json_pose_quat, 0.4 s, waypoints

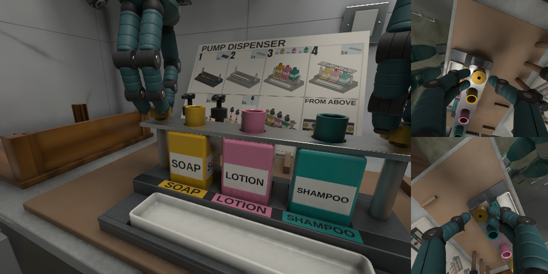R 352 -144 143, 0 1 -100, -66 75 0, 31, tips 0 -25 146, 12 24 146, -12 24 146. L 436 78 142, -1 0 -100, 99 -10 -1, 32, tips 0 25 145, 12 -24 147, -12 -24 147. Base. Head 4 17. Camera 201 6 167, 95 6 -30, 6 -100 0
{"right": {"position": [0.352, -0.144, 0.143], "rotation": [0.003, -0.353, 0.936, 0.004], "gripper": 0.031, "thumb": [0.000, -0.025, 0.146], "index": [0.012, 0.024, 0.146], "middle": [-0.012, 0.024, 0.146]}, "left": {"position": [0.436, 0.078, 0.142], "rotation": [0.001, -0.743, -0.670, 0.004], "gripper": 0.032, "thumb": [0.000, 0.025, 0.145], "index": [0.012, -0.024, 0.147], "middle": [-0.012, -0.024, 0.147]}, "base": [0.000, 0.000, 0.000], "head": [0.065, 0.305]}

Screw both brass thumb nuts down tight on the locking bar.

{"right": {"position": [0.352, -0.142, 0.143], "rotation": [0.001, -0.725, 0.689, 0.001], "index": [0.012, 0.023, 0.146], "middle": [-0.012, 0.023, 0.146]}, "left": {"position": [0.436, 0.080, 0.143], "rotation": [-0.002, -0.389, -0.921, 0.003], "index": [0.012, -0.023, 0.147]}}
